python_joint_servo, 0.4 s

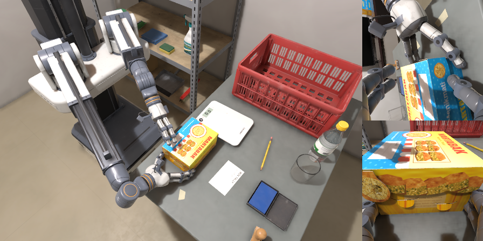R joints 18 82 258 64 -100 -17, 701 -160 22, 6 91 -40, 100 -4 5, 124, tips 0 -72 146, 12 70 147, -12 68 148. L joints -28 90 40 -5 -34 6, 641 -136 91, 76 -36 -55, -50 23 -84, 79, tips 0 46 146, 12 -49 147, -12 -49 147. Torso joints 432. Camera 994 -477 839, -40 47 -79, 77 63 -1
right.servo_j([0.322, 1.423, 0.258, 1.113, -1.742, -0.301])
right.gripper.move(0.124)
right.move_thumb(0.000, -0.072, 0.146)
right.move_index(0.012, 0.070, 0.147)
right.move_middle(-0.012, 0.068, 0.148)
left.servo_j([-0.494, 1.578, 0.040, -0.081, -0.585, 0.103])
left.gripper.move(0.079)
left.move_thumb(0.000, 0.046, 0.146)
left.move_index(0.012, -0.049, 0.147)
left.move_middle(-0.012, -0.049, 0.147)
torso.move(0.432)

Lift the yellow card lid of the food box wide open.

right.servo_j([0.322, 1.423, 0.258, 1.114, -1.742, -0.304])
right.gripper.move(0.109)
right.move_thumb(0.000, -0.054, 0.151)
right.move_index(0.012, 0.053, 0.151)
right.move_middle(-0.012, 0.050, 0.151)
left.servo_j([-0.489, 1.511, 0.036, -0.101, -0.445, 0.119])
left.gripper.move(0.082)
left.move_thumb(0.000, 0.049, 0.146)
